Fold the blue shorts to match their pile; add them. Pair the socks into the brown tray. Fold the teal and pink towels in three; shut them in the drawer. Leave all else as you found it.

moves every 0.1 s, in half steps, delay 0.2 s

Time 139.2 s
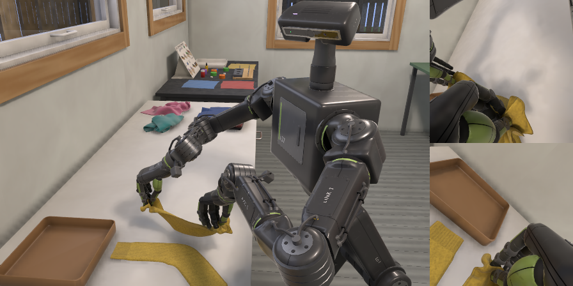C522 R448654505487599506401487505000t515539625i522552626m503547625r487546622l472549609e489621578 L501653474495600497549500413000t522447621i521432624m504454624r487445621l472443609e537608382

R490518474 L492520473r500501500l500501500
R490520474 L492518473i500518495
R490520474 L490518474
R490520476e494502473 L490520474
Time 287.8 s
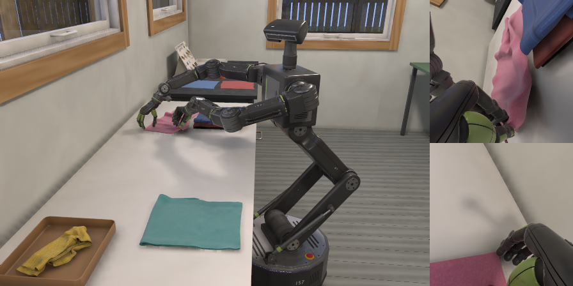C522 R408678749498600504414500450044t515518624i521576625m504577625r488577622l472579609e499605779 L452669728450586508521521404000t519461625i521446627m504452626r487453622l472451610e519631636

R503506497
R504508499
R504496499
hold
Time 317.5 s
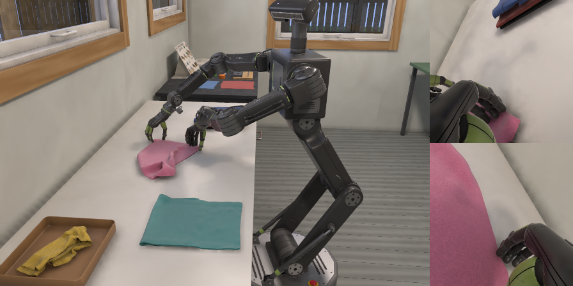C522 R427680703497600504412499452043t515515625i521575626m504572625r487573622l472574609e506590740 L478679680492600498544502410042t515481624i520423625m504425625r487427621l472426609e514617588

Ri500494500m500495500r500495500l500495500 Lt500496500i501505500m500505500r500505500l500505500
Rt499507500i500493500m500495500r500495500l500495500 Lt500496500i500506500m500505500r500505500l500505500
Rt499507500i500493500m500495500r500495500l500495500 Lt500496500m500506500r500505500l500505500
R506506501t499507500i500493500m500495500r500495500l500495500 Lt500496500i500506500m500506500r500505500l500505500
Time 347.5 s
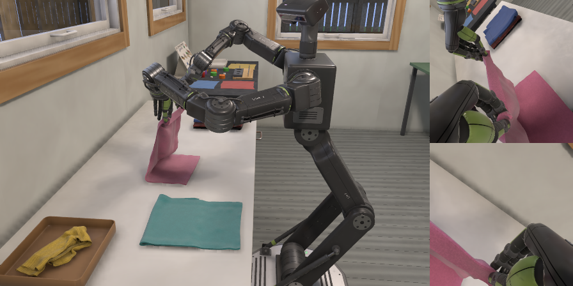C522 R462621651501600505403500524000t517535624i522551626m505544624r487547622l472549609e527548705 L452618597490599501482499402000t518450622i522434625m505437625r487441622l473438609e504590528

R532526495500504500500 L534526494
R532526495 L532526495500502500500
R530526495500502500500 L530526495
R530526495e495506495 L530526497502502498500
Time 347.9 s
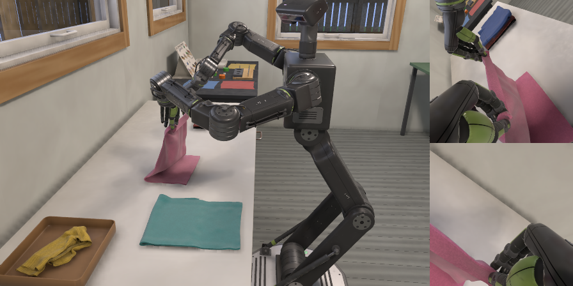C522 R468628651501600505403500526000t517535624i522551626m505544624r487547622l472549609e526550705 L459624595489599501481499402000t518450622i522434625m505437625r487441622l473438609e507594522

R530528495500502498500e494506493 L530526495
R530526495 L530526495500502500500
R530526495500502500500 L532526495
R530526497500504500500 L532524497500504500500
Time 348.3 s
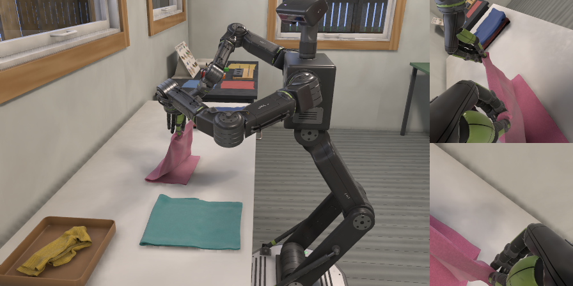C522 R474634649502600505404500527000t517535624i522551626m505544624r487547622l472549609e525551705 L464631594490599502480500402000t518450622i522434625m505437625r487441622l473438609e510598518

R530528497 L530526495
R530528495500502500500 L530526495
R530528495500502500500 L530526495500502500500
R528524496500502500500 L528522498
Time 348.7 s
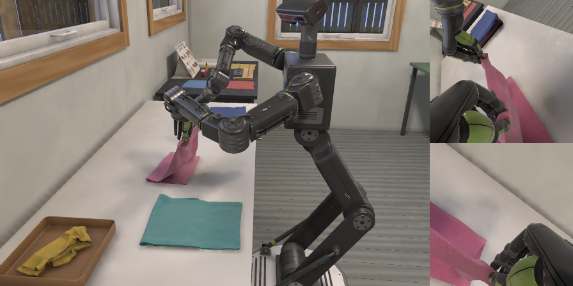C522 R480640648502600505404500529000t517535624i522551626m505544624r487547622l472549609e523554704 L471637593490599502478500402000t518450622i522434625m505437625r487441622l473438609e514601514

R518514498500502500500 L518514498
hold
R502498502
hold
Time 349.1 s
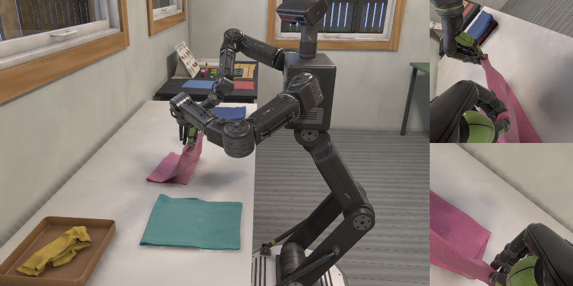C522 R485645647502600505405500531000t517535624i522551626m505544624r487547622l472549609e522557703 L475641592490599502477500403000t518450622i522434625m505437625r487441622l473438609e517603511

hold
R515508501500502500500e497500495 L515508501500502500500
R527518502 L525520501
R531522501500502500500 L529526500500502500500
R531522501500504500500 L527526500500502500500e512504489
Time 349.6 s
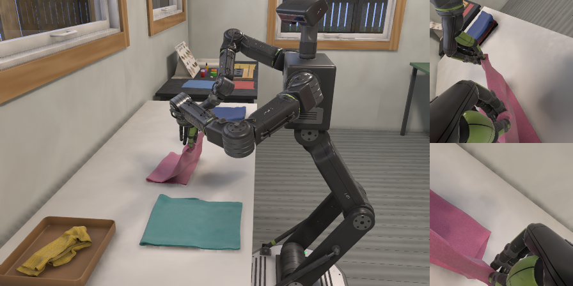C522 R485646647502600505405500531000t517535624i522551626m505544624r487547622l472549609e521557702 L476642592490599502477500403000t518450622i522434625m505437625r487441622l473438609e518603511

R531522501500504500500 L527526500
R529522500 L527526500500502500500
R531522501500502500500 L529526500500504500500
R531522501500504500500 L529524500
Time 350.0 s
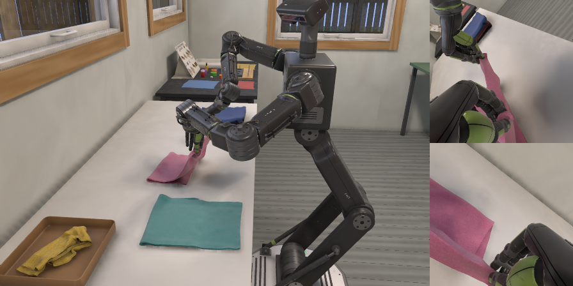C522 R492651647502600505406500533000t517535624i522551626m505544624r487547622l472549609e520560701 L481648592490599503475500403000t518450622i522434625m505437625r487441622l473438609e520605508

R531522501500504500500 L529526500500502500500
R529522500500504500500e491516488 L527526500500502500500
R526524498 L524526499
R526524496500502500500 L522524499500502500500
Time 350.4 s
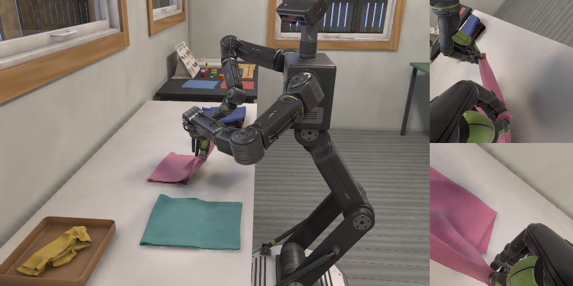C522 R498656647502600505406500535000t517535624i522551626m505544624r487547622l472549609e518565700 L487654592490599503473500404000t518450622i522434625m505437625r487441622l473438609e523607506

R526524498500504500500e492536500 L522524499500504500500
R526526498e495552503 L520526498
R524528499500502500500 L520526498500502500500
R524526499500502500500 L522526497
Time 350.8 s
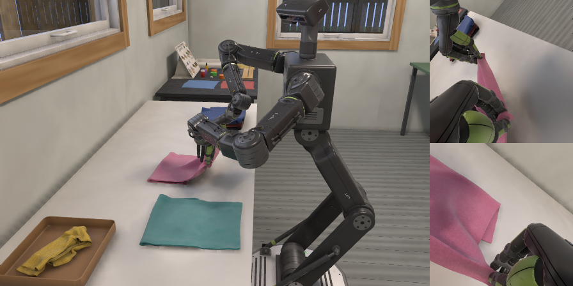C522 R503661647502600505407500538000t517535624i522551626m505544624r487547622l472549609e516571698 L492660591490599503472500404000t518450622i522434625m505437625r487441622l473438609e526609505

R526524496500504500500e495544495 L522524497500502502500
R526526496e500552502 L522524497
R520522499e503544505 L518522500498502500500
R515518501e501526496 L515520501
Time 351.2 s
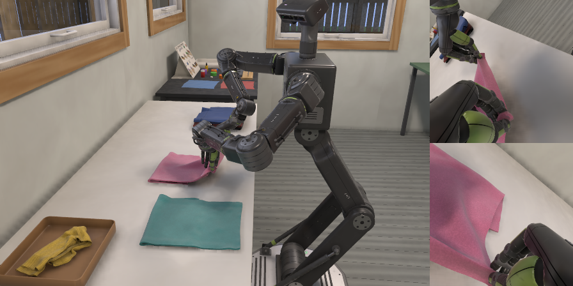C522 R509667646502600505408500539000t517535624i522551626m505544624r487547622l472549609e515580697 L496667591490599503470500405000t518450622i522434625m505437625r487441622l473438609e529611503

R514516499 L510516500500500500500
R514518499 L512518497
R514516499 L512518499
R512516499 L512516499
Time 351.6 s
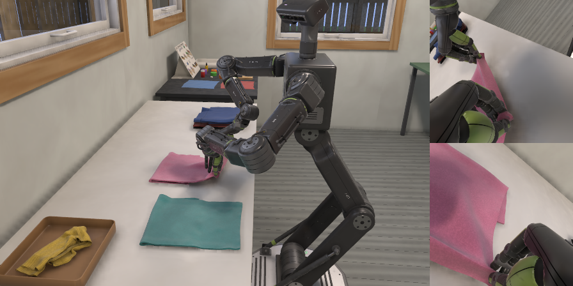C522 R512672645502600505408500540000t517535624i522551626m505544624r487547622l472549609e515587696 L499672590490599503470500405000t518450622i522434625m505437625r487441622l473438609e530612503

R508510500 L508508500
hold
hold
L502498502
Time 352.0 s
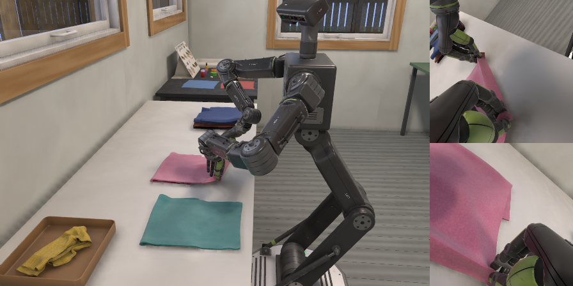C522 R514676645502600505408500540000t517535624i522551626m505544624r487547622l472549609e515591695 L501675590490599503470500405000t518450622i522434625m505437625r487441622l473438609e531613503

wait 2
R505500505 L503500503
R506502509 L503502505
R504502509 L505502505
R504502509e507512515 L505502505
R506502509e510518516 L505502505
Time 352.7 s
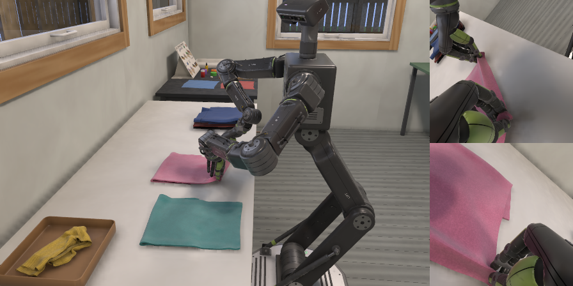C522 R515676645502600505408500540000t517535624i522551626m505544624r487547622l472549609e515591696 L501676590490599503470500405000t518450622i522434625m505437625r487441622l473438609e531614503

R506504509500502500500e510520518 L503502505
R504502509 L503502505
R504502509 L503502505
hold
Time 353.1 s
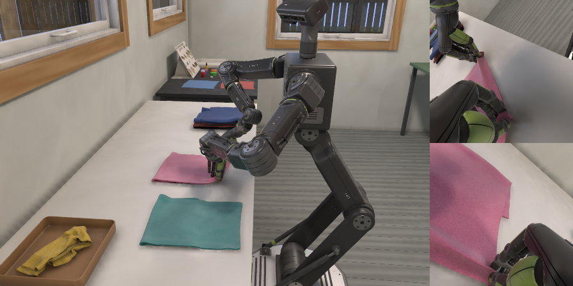C522 R515677647502600505408500540000t517535624i522551626m505544624r487547622l472549609e517594699 L502676591490599503470500405000t518450622i522434625m505437625r487441622l473438609e531614503

R503500503
hold
hold
R502496502t503536483 L502496502t502474484i498519494r500499500
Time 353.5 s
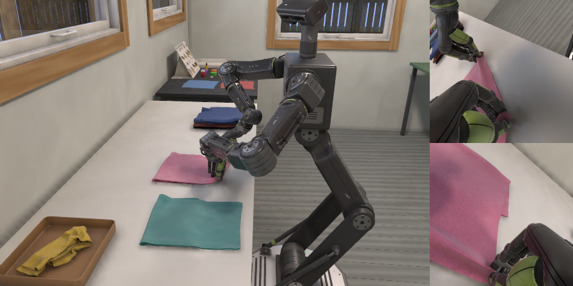C522 R515677648502600505408500540000t517535624i522551626m505544624r487547622l472549609e517595700 L502677592490599503470500405000t518450622i522434625m505437625r487441622l473438609e531615504

R502494502t501524490i498489495m499503499r499508501l498507501 L502494502t500487492i499512496m500503498r500495500l499495501
R502494500t499500499i500511501m498522503r499519501l497518502 L502492502t498514501i500498500m500492500r500487500l500488501
R502494500t498481500i500526500m499531502r499526500l500530500 L502492502t498528502i500488500m500485500r500482500l498482500
R502494502t499475501i500526499m500526501r500523499 L502494502t498534502i500485500m500484500r501487500l500486499
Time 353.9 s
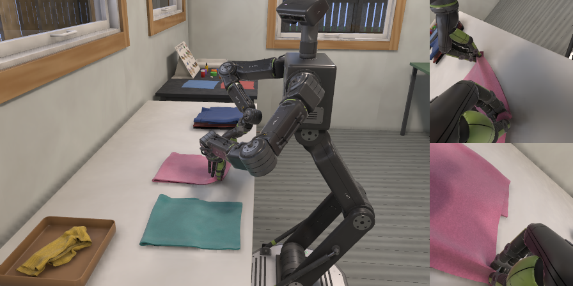C522 R516677648502600505408500540000t517535624i521551626m505545624r487549622l472551610e517594700 L502677591490599503470500405000t518450622i521434625m504437625r487439622l472437610e531615504

R502494502t499480500i500519498m500515499r501513499 L502494502t499526501i500489500m500491500r501492500l501492499
R502494502t500493499i500507499m500507499r501507499l501505499 L502492502t499512500i500497500
R502494502t500499500i500501500m500503500 L502492502t500503500
R502492502 L502494502
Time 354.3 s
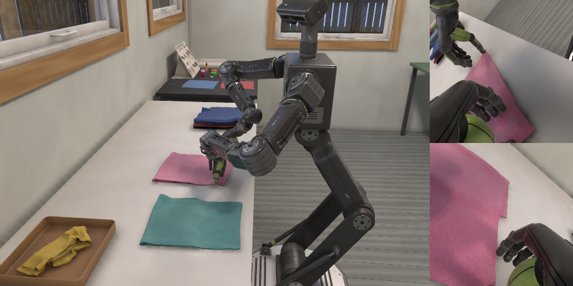C522 R516676648502600505408500540047t515515625i521578625m504576625r487577622l472580610e517594700 L502676592490599503470500405047t515483624i521421625m504421625r488422622l472419609e531614504

L502494500
hold
hold
hold
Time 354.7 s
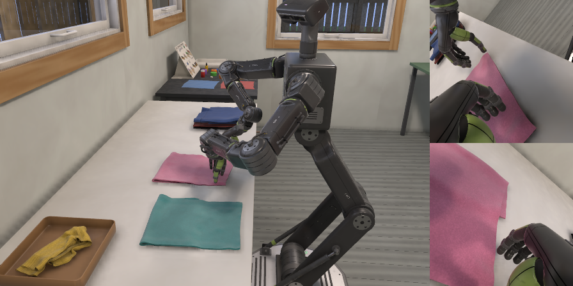C522 R516675648502600505408500540051t515514624i521579625m504579625r487580621l472582609e517593701 L502675591490599503470500405050t515486624i521421625m504420625r488421622l473418609e531614503

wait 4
R501480504 L502482500
R502464508 L499466496
R503460512e503468512 L498460492
R505462511 L500460492
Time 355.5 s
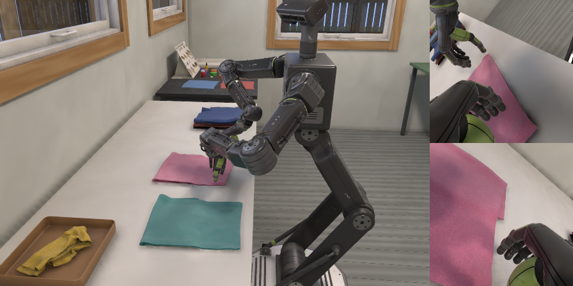C522 R515672648502600505408500540051t515514624i521579625m504579625r487580621l472582609e517592701 L502672591490599503470500405050t515486624i521421625m504420625r488421622l473418609e531613503

R504460509 L500458492
R500458510500496500500 L499460494500498500500
R483452514500484500500 L484452491500486500500
R466444520500472502500e530426551 L468444487500474498500
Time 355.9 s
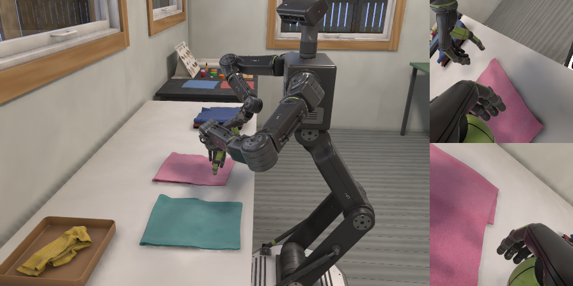C522 R516664650502600505408500540051t515514624i521579625m504579625r487580621l472582609e518586704 L501664589490599503470500405050t515486624i521421625m504420625r488421622l473418609e531609501

R456438522500466502500 L462440486500470498500
R456438522500464500500 L460440485500470500500
R456438522500464500500 L462440486500470500500e498470490
R458440524500466500500 L464442486500468498500
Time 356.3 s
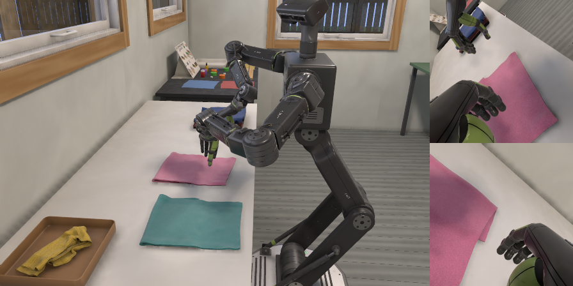C522 R508652654501600505402500520051t515514624i521579625m504579625r487580621l472582609e524572714 L494652586490600501488500401050t515486624i521421625m504420625r488421622l473418609e532604498

R456440522500466500500e562454547 L462442486500468498500
R456438522500466502500e557458536 L460442485500470500500
R456438522500464502500e557464532 L460440485500470500500
R460444521500466500500e549472526 L464444486500470500500
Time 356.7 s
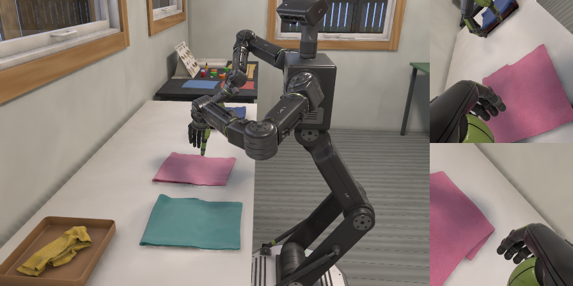C522 R498639659500600506400500494051t515514624i521579625m504579625r487580621l472582609e538561726 L486639582491600499512500401050t515486624i521421625m504420625r488421622l473418609e531599497

R476464514500480500500 L479466490498482500500
L495486497498494500500
R502498500
R502498500
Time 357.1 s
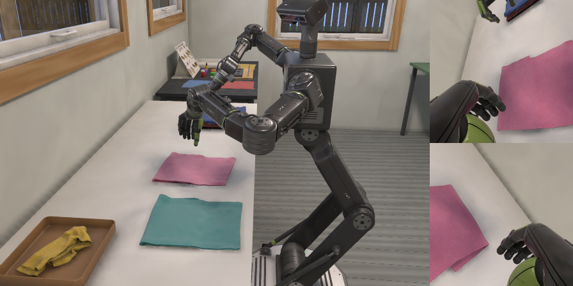C522 R490630662499600505403500475051t515514624i521579625m504579625r487580621l472582609e547554731 L479630580492600498528500404050t515486624i521421625m504420625r488421622l473418609e530595497

hold
hold
hold
L502500500
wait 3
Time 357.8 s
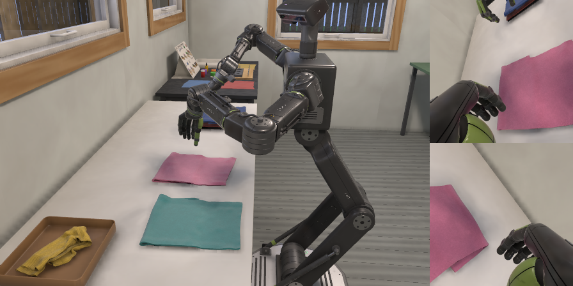C522 R490630662499600505403500475051t515514624i521579625m504579625r487580621l472582609e547554731 L479630580492600497528500404050t515486624i521421625m504420625r488421622l473418609e530595497

B499499500
B495495500
B489488500
B484482500
R508496508498500502500 L510494508 B479476500
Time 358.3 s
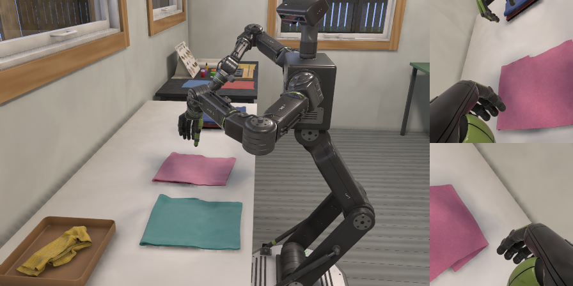C522 R491630663499600506403500475051t515514624i521579625m504579625r487580621l472582609e548554732 L480631580492600498528500404050t515486624i521421625m504420625r488421622l473418609e531595497

B473470500
B469465501
B465462501
B462458500
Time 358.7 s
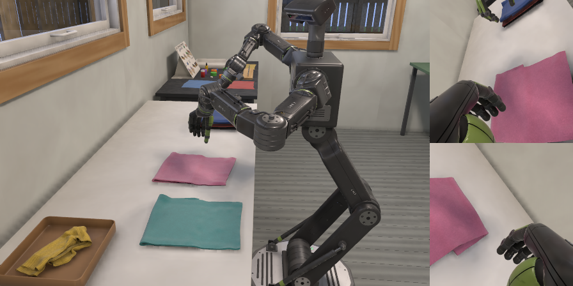C522 R501630672498600505403500475051t515514624i521579625m504579625r487580621l472582609e559555741 L490630589492600498528500404050t515486624i521421625m504420625r488421622l473418609e541595506

B459454500
B457451500
B455450500
B453449500
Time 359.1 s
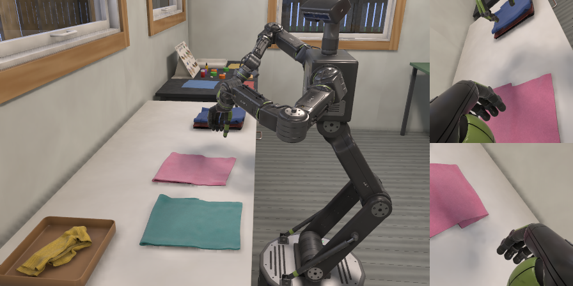C522 R520630687498600505403500475051t515514624i521579625m504579625r487580621l472582609e577555757 L509631605492600498529500404050t515486624i521421625m504420625r488421622l473418609e560595522

B453448501
B454448501
B454449500
B456451500
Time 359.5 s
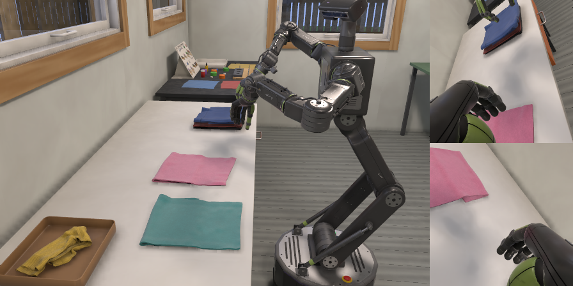C522 R543630707498600505403499475051t515514624i521579625m504579625r487580621l472582609e600555776 L533630625492600497529500404050t515486624i521421625m504420625r488421622l473418609e583595542

B458453500
B461457501
B464461500
B469465500
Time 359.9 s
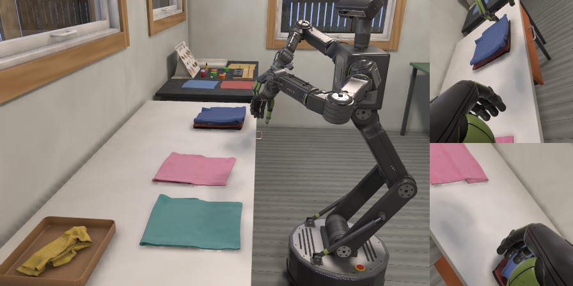C522 R565630727498600505403499475051t515514624i521579625m504579625r487580621l472582609e622555795 L555630644492600497529500404050t515486624i521421625m504420625r488421622l473418609e605595561

B473470500
B478475500
B483481500
B488487500
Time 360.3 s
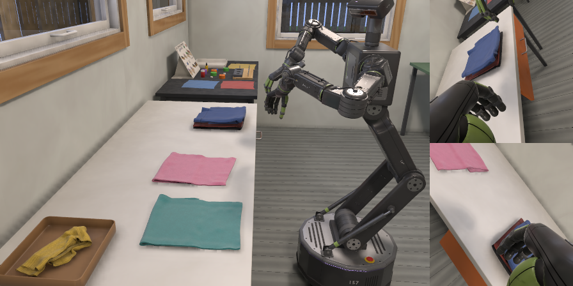C522 R581630741498600505403499475051t515514624i521579625m504579625r487580621l472582609e638555809 L571630658492600497529500404050t515486624i521421625m504420625r488421622l473418609e621595575

B494493500
hold
hold
hold
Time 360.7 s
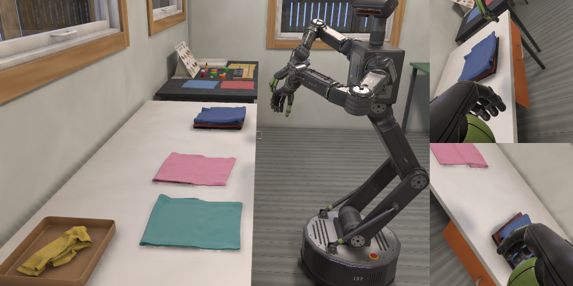C522 R588630746498600505403499475051t515514624i521579625m504579625r487580621l472582609e644555815 L577630663492600497529500404050t515486624i521421625m504420625r488421622l473418609e628595580

hold
hold
R505498503 L505498503
R502508502e498510498 L502506502e498510502
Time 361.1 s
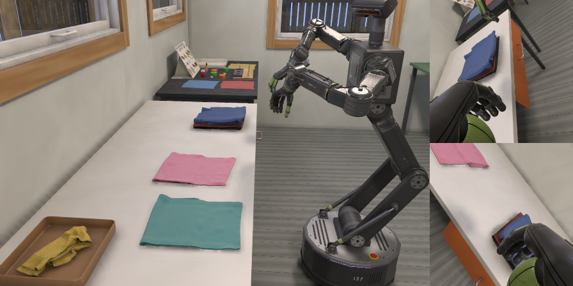C522 R587630745498600505403500475051t515514624i521579625m504579625r487580621l472582609e644555815 L576631663492600497529500404050t515486624i521421625m504420625r488421622l473418609e628595580

R500522500e498524498 L500522500e498524502
R500536500e498538498 L500538500e498536500
R502548500e498546498 L502548500e500544500
R504552499e496550499 L502550500e500548500
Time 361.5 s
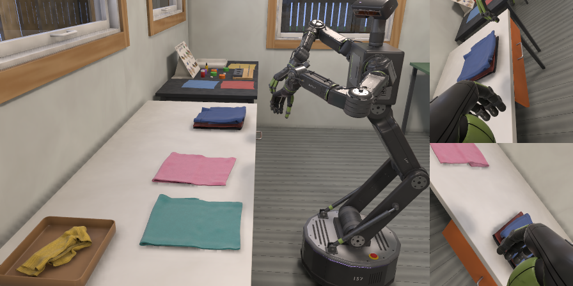C522 R587633746498600505403500475051t515514624i521579625m504579625r487580621l472582609e644557815 L576633663492600497529500404050t515486624i521421625m504420625r488421622l473418609e628597580

R504546499e498548500 L504546501e500548500
R502540502e500544500 L502540502e498546500
R500538502e500542500 L502538500e498544500
R500540502e500542500 L502540500e498544500
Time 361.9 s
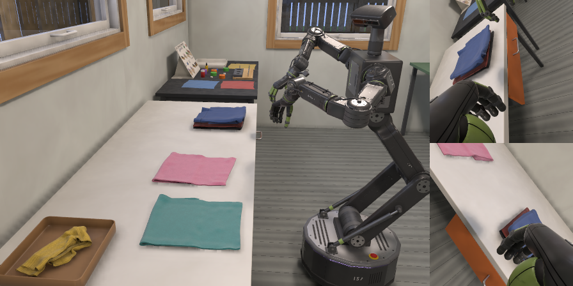C522 R587644745498600505403500475051t515514624i521579625m504579625r487580621l472582609e643568815 L577644663492600497529500404050t515486624i521421625m504420625r488421622l473418609e628607580

R502536500e502540500 L502536502e498542500
R502522500e504530499 L502522502e496534501
hold
R502498502
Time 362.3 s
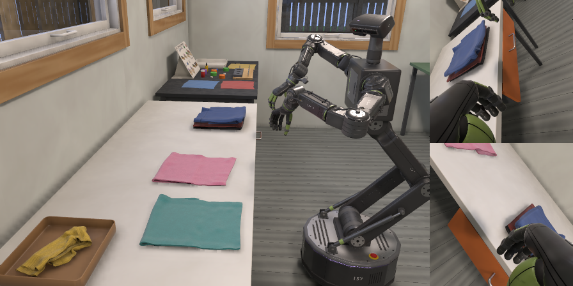C522 R587653746498600505403500475051t515514624i521579625m504579625r487580621l472582609e644577815 L577653663492600497529500404050t515486624i521421625m504420625r488421622l473418609e628617580

hold
hold
hold
R507516513498504511500t500501500i500498500m500498500r500495500l500495500 L502500500
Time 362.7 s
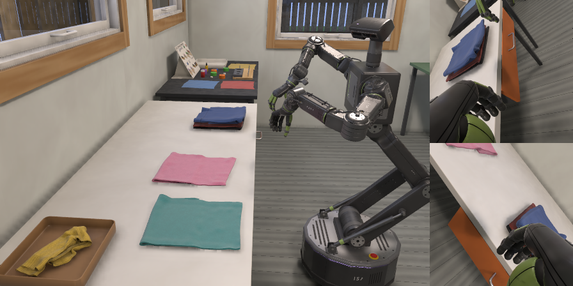C522 R587654746498600505403500475051t515514624i521579625m504579625r487580621l472582609e644578815 L577654663492600497529500404050t515486624i521421625m504420625r488421622l473418609e628619580

R514532524495510524500t501511499i500495500e520560534
R517540531494512528500t500505500m500496500e528582541
R515538531494512528500t501512498i500494499m500496499
R515538529494512528500t500499500i500499500m500498500
